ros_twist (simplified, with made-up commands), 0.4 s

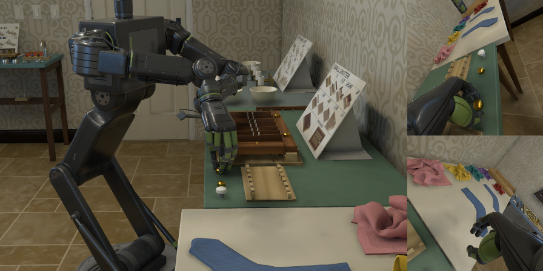R 601 -340 153, 0 1 -100, 77 -64 -1, 26, tips 15 27 124, 24 67 125, 6 68 125, -10 40 66, -22 39 60. L 448 -93 3, 1 0 -100, -87 50 -1, 28, tips 15 -24 125, 24 -68 126, 6 -67 125, -9 -40 65, -21 -39 60. Base. Camera 1180 -1416 588, -49 82 -30, 86 51 -2

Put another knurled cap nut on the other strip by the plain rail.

right_twist: {linear: {x: 0.000, y: 0.000, z: 0.000}, angular: {x: 0.00, y: 0.00, z: 0.00}}
right_gripper: {position: 0.026}
right_thumb: {thumb_x: 0.000, thumb_y: 0.000, thumb_z: 0.000}
right_index: {index_x: 0.000, index_y: 0.000, index_z: 0.000}
right_middle: {middle_x: 0.000, middle_y: 0.000, middle_z: 0.000}
right_ring: {ring_x: 0.000, ring_y: 0.000, ring_z: 0.000}
right_little: {little_x: 0.000, little_y: 0.000, little_z: 0.000}
left_twist: {linear: {x: 0.000, y: 0.000, z: 0.000}, angular: {x: 0.00, y: 0.00, z: 0.00}}
left_gripper: {position: 0.005}
left_thumb: {thumb_x: 0.001, thumb_y: -0.012, thumb_z: -0.002}
left_index: {index_x: 0.000, index_y: 0.015, index_z: 0.000}
left_middle: {middle_x: 0.000, middle_y: 0.012, middle_z: 0.000}
left_ring: {ring_x: 0.000, ring_y: 0.000, ring_z: 0.000}
left_little: {little_x: 0.000, little_y: 0.000, little_z: 0.000}
cmd_vel: {linear: {x: 0.000, y: 0.000}, angular: {z: 0.000}}
